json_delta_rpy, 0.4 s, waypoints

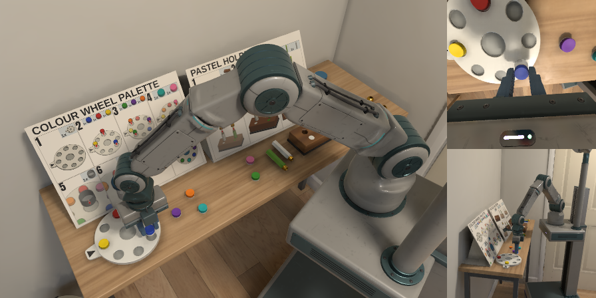R 457 415 57, -1 0 -100, -30 -95 0, 24. Base. Camera -1 668 893, 43 -52 -74, -77 -64 0

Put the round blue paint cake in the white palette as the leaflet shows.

{"arm": {"position": {"x": 0.0, "y": 0.2, "z": -7.2}, "rotation": {"roll": 0.1, "pitch": -0.3, "yaw": -0.1}, "grip": 0.00}, "base": {"forward": 0.1, "left": 0.0, "turn_left": 0.0}}
